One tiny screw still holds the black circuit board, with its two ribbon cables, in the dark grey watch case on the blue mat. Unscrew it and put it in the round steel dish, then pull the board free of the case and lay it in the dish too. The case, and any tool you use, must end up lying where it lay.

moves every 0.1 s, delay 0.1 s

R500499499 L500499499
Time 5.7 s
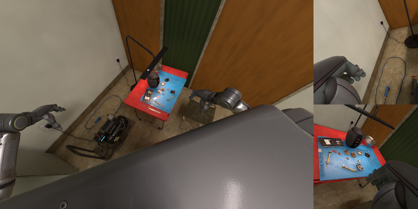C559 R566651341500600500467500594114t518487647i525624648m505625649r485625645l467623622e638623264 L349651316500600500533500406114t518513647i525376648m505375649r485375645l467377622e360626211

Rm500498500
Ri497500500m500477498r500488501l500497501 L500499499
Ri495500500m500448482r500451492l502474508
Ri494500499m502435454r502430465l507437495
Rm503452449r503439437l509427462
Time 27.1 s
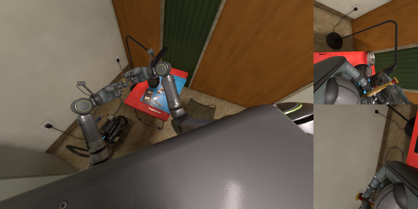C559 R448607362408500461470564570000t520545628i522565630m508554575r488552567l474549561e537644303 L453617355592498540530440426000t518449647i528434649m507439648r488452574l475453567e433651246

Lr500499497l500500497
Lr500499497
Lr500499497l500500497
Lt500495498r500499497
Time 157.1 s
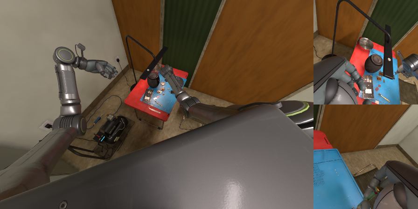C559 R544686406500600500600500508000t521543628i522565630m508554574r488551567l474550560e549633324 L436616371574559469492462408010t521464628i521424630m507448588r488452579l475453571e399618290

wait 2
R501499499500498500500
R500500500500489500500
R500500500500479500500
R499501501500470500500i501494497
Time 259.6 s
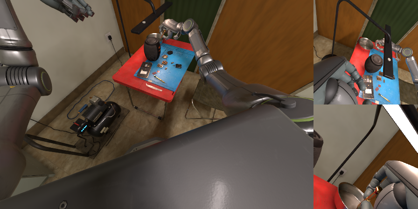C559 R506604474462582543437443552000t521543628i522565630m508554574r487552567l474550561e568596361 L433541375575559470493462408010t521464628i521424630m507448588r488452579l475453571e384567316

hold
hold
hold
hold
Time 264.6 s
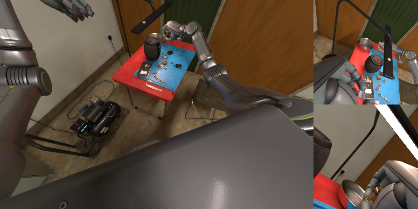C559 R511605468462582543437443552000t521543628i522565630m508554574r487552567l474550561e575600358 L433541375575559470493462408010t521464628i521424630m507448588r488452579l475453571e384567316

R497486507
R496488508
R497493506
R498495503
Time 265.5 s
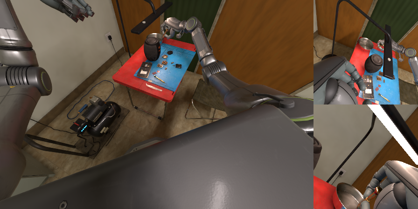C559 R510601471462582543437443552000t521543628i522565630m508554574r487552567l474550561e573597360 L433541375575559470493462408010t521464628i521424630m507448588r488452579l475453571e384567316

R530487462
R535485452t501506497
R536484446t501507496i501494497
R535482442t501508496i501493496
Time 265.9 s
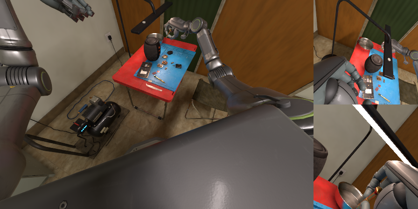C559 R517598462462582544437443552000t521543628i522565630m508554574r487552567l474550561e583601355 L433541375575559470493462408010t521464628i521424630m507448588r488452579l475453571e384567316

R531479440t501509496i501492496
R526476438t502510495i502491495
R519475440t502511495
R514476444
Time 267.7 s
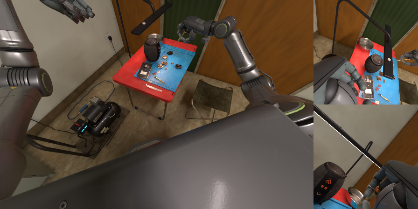C559 R537585423462582543437443553000t521543628i522565630m508554574r487552567l474550561e623598334 L438543372575559470493462408010t521464628i521424630m507448588r488452579l475453571e389569313

R499478499e497481501 Le502498495
R500475499t501509495i502492495e497478501 Le502497495
R500473499e498476501 Le503497494
R500471499e498474501 Le503496494
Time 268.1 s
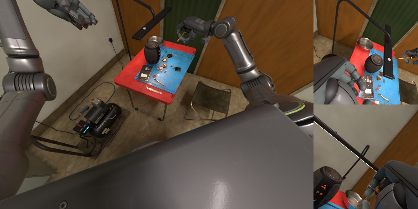C560 R535583421462582543437443552000t521543628i522565630m508554574r487552567l474550561e621598332 L436547369575559470493462408010t521464628i521424630m507448588r488452579l475453571e388572308

R500469499t501509496e497473501 Le503495493
R500468499e497472501 Le504495493
R500468499e497472502 Le504495492
R499468499e497472502 Le504494492
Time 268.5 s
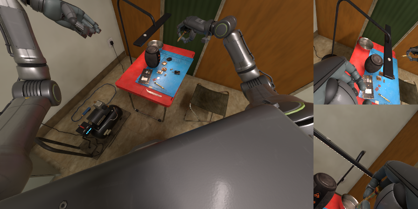C559 R536584423462582543437443553000t521543628i523565630m508554574r487552567l474550561e622597333 L437558373574559469493462408010t521464628i521424630m507448588r488452579l475453571e389581309

R499468499e497472502 Le505494492
R499469499e497473501 Le505493492
R500471499e497474501 Le505493492
R500473499e497475500 L499499498e505492492
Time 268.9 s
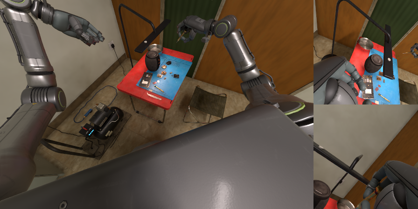C559 R535585425462582543437443553000t521543628i523565630m508554574r487552567l474550561e621598336 L436568374575559470493462408010t521464628i521424630m507448588r488452579l475453571e389589309

R500476499e497477500 Le505492492
R500478499e497480500 Le505493493
R500481499e497484500 Le504494495
R500485499e497488501 L500498499
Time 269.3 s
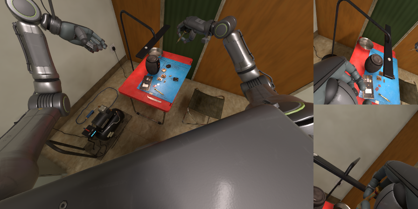C559 R534587423462582543437443553000t521543628i523565630m508554574r487552567l474550561e620601333 L434577371575559470493462408010t521464628i521424630m507448588r488452579l475453571e389596304

R499488499e497492501
hold
hold
hold
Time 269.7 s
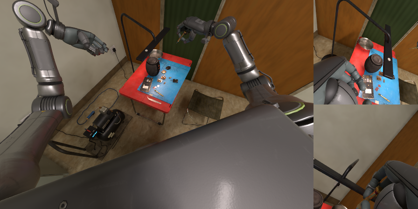C558 R530585421462582544437443553000t521543628i523565630m508554574r487552567l474550561e616599331 L431578370574559469492462408010t521464628i521424630m507448588r488452579l475453571e386596302

R500497499
hold
hold
hold
R498497498
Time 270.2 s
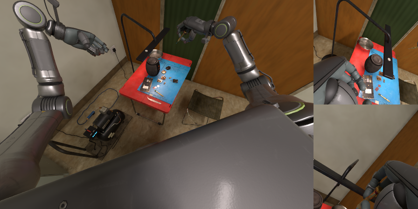C558 R531585421462582544437443553000t521543628i523565630m508554574r487552567l474550561e616599331 L431578370574559469492462408010t521464628i521424630m507448588r488452579l475453571e386597302

R487491492499498502500 L499497501501500500500
R474484486498496504500 L498496502503500501500
R460477479497493506500 L498494504504500502500
R450473475497492507500 L498493505505500502500
R443473472496490508500 L498492507506500502500
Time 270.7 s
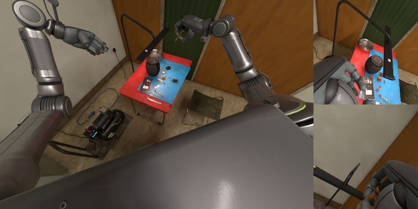C558 R523581417457581540438441551000t521543628i523565630m508554574r487552567l474550561e610600334 L431578371574561471493464407010t521464628i521424630m507448588r488452579l475453571e386596302

R439475472496490508500 L498492508507500502500
R437478472496489508500 L498491509508500502500
R435482473496489507500 L498491509508500503500
R434486473497488507500 L498490509508500503500
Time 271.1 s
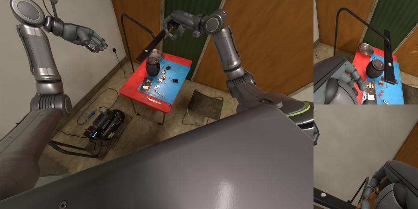C558 R506574410448579533438438548000t521543628i523565630m508554574r487552567l474550561e600603339 L430576374572564474493470405010t521464628i521424630m507448588r488452579l475453571e386594303

R433489474497488507500 L498490508508500503500
R433493474497488507500 L498491508508500502500
R433496475497488507500 L498491508507500502500
R433499474497488507500 L498492507507500502500
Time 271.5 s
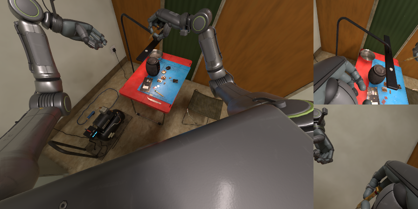C558 R483571401438575522436435542000t521543628i523565630m508554574r487552567l474550561e574611344 L430573377570569480494478403010t521464628i521424630m507448588r488452579l475453571e386593304

R432501474498488507500 L499492507506499502500
R433503473498487506500 L499493506506499502500
R434504473498487506500t502510495i501491495 L499494505505500502500
R437505473499488506500i501490495 L499494504505500502500
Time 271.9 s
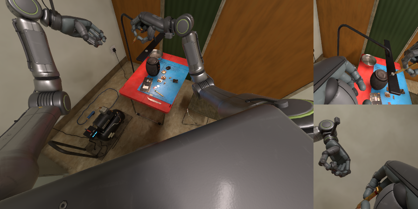C558 R462571392430571511436432535000t521543628i523565630m508554574r487552567l474550561e553617342 L429571380569571485495484401010t521464628i521424630m507448588r488452579l475453571e386592305

R442505474499489505500 L499495504504500501500
R451504477499490504500 L499495503504500501500
R462502481499492503500 L500496503
R476501487
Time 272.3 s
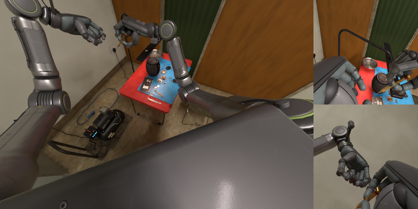C558 R444573385426567502436429528000t521543628i522565630m508554574r487552567l474550561e536619338 L429570382568573488495489401010t521464628i521424630m507448588r488452579l475453571e387591305

hold
R496499497500499501500
hold
hold
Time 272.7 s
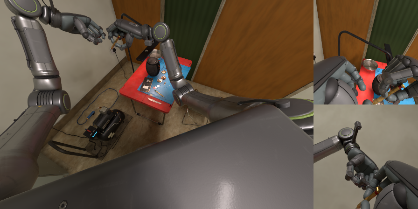C558 R440573382425566499436428527000t521543628i522565630m508554574r487552567l474550561e533620337 L429570382567573489495489401010t521464628i521424630m507448588r488452579l475453571e387591305

hold
hold
hold
R501500499 L500499499
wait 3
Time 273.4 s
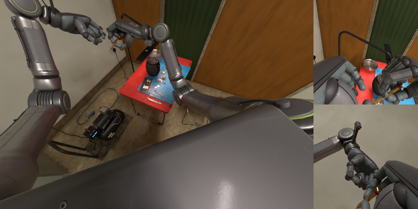C558 R440574382425566499436428527000t521543628i522565630m508554574r487552567l474550561e533620336 L429570382567573489495490401010t521464628i521424630m507448588r488452579l475453571e387591305

R501499499 L505503499501500499500
L510508498502501498500
L516514498502502496500
L519517497502502495500
L520518497
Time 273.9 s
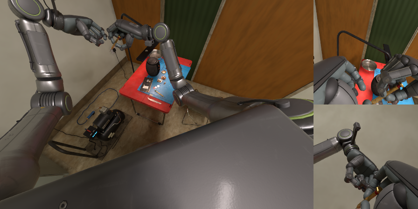C558 R440574382425566499436428527000t521543628i522565630m508554574r487552567l474550561e533620336 L431572382568572489494491401010t521464628i521424630m507448588r488452579l475453571e388593304

L519516497501501497500
L516514497
L513511498
L508507498
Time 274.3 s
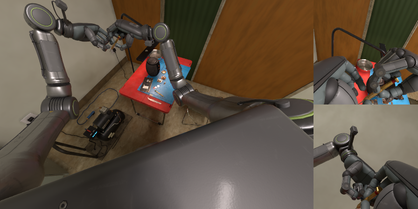C558 R440574382425566499436428527000t521543628i522565630m508554574r487552567l474550561e533620336 L438578381571569489492492401010t521464628i521424630m507448588r488452579l475453571e394601302

hold
hold
hold
hold
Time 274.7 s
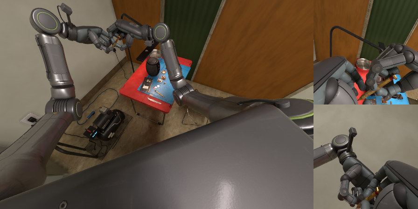C558 R440574382425566499436428527000t521543628i522565630m508554574r487552567l474550561e533620336 L439579381571569489492492401010t521464628i521424630m507448588r488452579l475453571e395602302

Lt500497500i500503500
Lt500496500i501505500
hold
Li501505500
Lt500499500i500505500
Lt500499500i500505500
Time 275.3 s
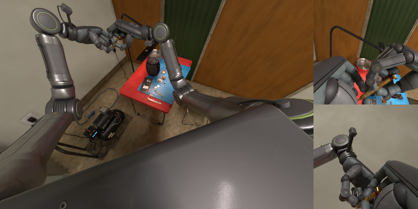C558 R440574382425566499436428527000t521543628i522565630m508554574r487552567l474550561e533620336 L439579381571569489492492401003t521460628i522429630m507448588r488452579l475453571e395602302

Lt500497500i500505500
Lt500496500i501505500
Lt500496500i500501500
Rt501509496i502492495 Lt500501500i500501499
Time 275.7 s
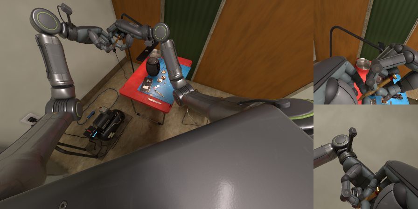C558 R440574382425566499436428527000t522543628i522565630m508554574r487552567l474550561e533620336 L439579381571569489492492401000t521458628i522434631m507448588r488452579l475453571e395601302

Lt500498498i500504497m500500499r500500499l500500499
Lt500495497i501507496m500500496r500500497l500500497
Lt501493496i502508496r500500496l501500497
Lt501493497m500500496l501499497
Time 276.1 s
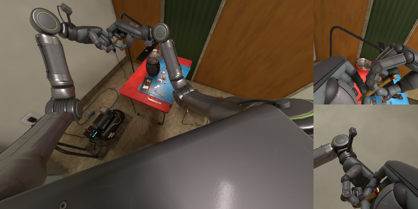C558 R440574382425566499436428527000t521543628i523565630m508554574r487552567l474550561e533620336 L439579381571569489492492401000t521457627i522435629m507448587r488453577l475453570e395602302

Lt501493497m500500496r500500497l501499497
Lm500500496r500500497
Lm500500496r500500497l500500497
Lm500500496r500499497l500500497
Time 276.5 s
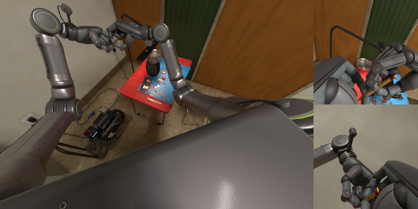C558 R440574382425566499436428527000t521543628i523565630m508554574r487552567l474550561e533620336 L439579381571569489492492401000t521457627i523435629m507448581r488453573l475452566e395602302

hold
Lm500500497r500499497l500499497
hold
Lm500499498r500499497l500499498
hold
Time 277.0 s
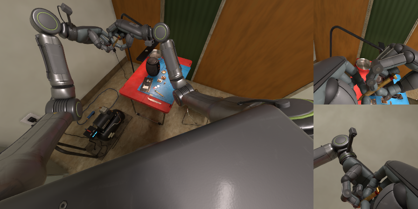C558 R440574382425566499436428527000t521543628i523565630m508554574r487552567l474550561e533620336 L439579381571569489492492401000t521457627i523435629m508448576r489451568l474451561e395602302

hold
Rt500504498i500495498 Lm500499499r499498499l500499499
Rt500499500i500499500
Ri500501500
hold
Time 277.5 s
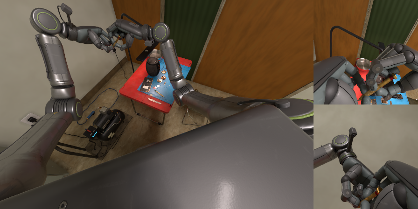C558 R440574382425566499436428527000t521542628i523565630m508554574r487552567l474550561e533620336 L439579381571569489492492401000t521457627i523435629m507446575r488449567l474450561e395602302

Rt500500499i500501500
Rt500499500i500501500
Rt500495500i500506500m500500501r500500501
Rt500491501i499512499m500499506r500500504l500500503
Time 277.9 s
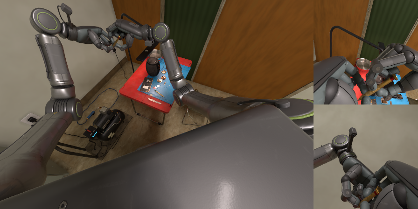C558 R440574382425566499436428527001t521541628i523566630m508554574r487552567l474550561e533620336 L439579381571569489492492401000t521457627i523435629m507446574r488449567l474450560e395602302

Rt499493500i498510499m500499507r501497507l501498506
Rt499497500i498505500m500500507r501495506l501496505
Rt499501499i499500500m500500507r500498506l501498505
Rt500502500m500499506r500499505l500500503
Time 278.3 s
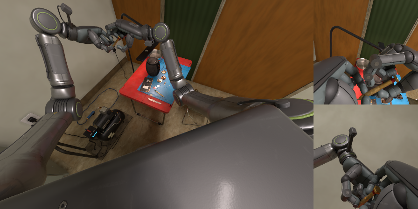C558 R440574382425566499436428527013t521534628i521577630m508553582r488548574l474547566e533620336 L439579381571569489492492401000t521457627i523435629m507446574r488449567l474450560e395602302

Rm500499505r500501504l500501503
hold
Rr500500501
Rl501499501
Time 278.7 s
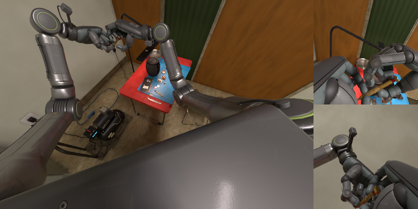C558 R440574382425566499436428527011t521536628i521577630m508552588r488548578l475547570e533620336 L439579381571569489492492401000t521457627i523435629m507446574r488449567l474450560e395602302

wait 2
R512487499l500500501
R523476499
R534465499
R536463499499500500500
R528471498495501500500 L502500499500498498500t502493497
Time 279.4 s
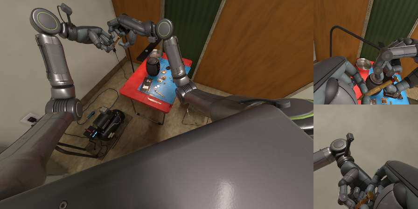C558 R447567382425566499436428527011t521536628i521577630m508552588r488548578l474547571e541616342 L439579381571569489492492401000t521457627i523435629m507446574r488449567l474450560e395602302

R517483496489501500500 L503502498500495495500
R509493495483502500500 L505504497499491492500
R505497494479503500500 L506506496498489489500
R504499494477503500500 L507506496498488488500
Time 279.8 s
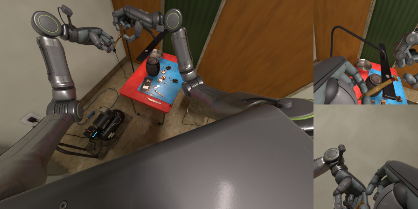C558 R452562381425566494436431534011t521536628i521577630m508552588r488548578l474547571e546613345 L440580381574567492496492400000t521457627i523435629m507446574r488449567l474450560e395604301

R504499494476504500500 L507505495498488487500
R503500494475504501500 L507504495498488486500
R502499494475504501500 L506503494498488486500
R501499494475504501500 L505502493498488486500
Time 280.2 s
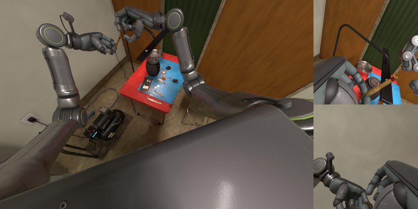C558 R453561379424562481438441552011t521536628i521577630m508552588r488548578l474547571e547613345 L442581380583556500507490401000t521457627i523435629m507446574r488449567l474450560e397611296

R501499495475505500500 L504501493498488486500
R500499495475505500500 L504500492498489485500
R499500495476505500500 L503499492498489485500
R498500495476506501500 L502499491498489485500
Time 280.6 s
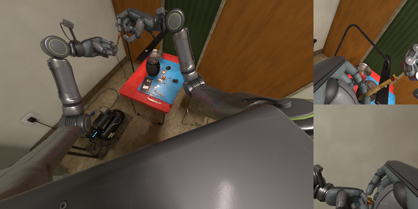C558 R454561377422554467442460571011t521536628i521577630m508552588r488548578l474547571e547613345 L444581379590542511519485403000t521457627i523435629m507446574r488449567l474450560e400620289

R497500496476506501500 L502498490498490485500
R496501496476506501500 L501497489498490484500
R495501496476506500500 L500497489499490484500
R494501496476507500500 L499496488499490484500
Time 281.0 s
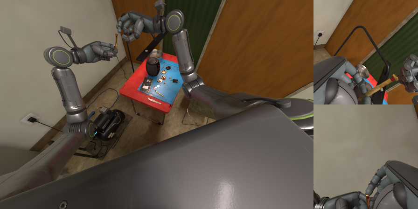C558 R453561376419543459447479582011t521536628i521577630m508552588r488548578l474547571e546615343 L445580377594527521527479406000t521457627i523435629m507446574r488449567l474450560e403627283

R493501497476507500500 L499496487499491484500
R492501497476507501500 L498495486499491484500
R492502497476507501500 L497494486499491484500
R492502497476508501500 L497494486499492484500
